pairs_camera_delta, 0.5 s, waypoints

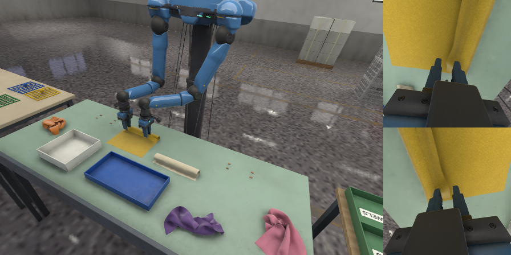R -439 -7 1265, -8 81 58, -43 50 -76, 24. L -290 42 1213, -7 81 58, 43 -50 75, 24. Base. Camera 824, 8 -81 -58

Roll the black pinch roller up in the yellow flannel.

R: position x=-3 y=-14 z=-20 grip=+6 | L: position x=-2 y=-13 z=-20 grip=+6 | base forward=+0 left=+0 turn_left=+0.0
